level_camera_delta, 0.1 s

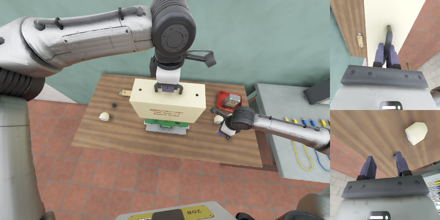R 311 591 151, 0 100 0, 55 0 83, 50. L 11 289 213, 0 100 0, -11 0 -99, 11. Base. Head -7 66. Camera 737, 0 91 41, 100 0 0

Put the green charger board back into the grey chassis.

R551535490500509500500 L499552500500500500489 B500500500
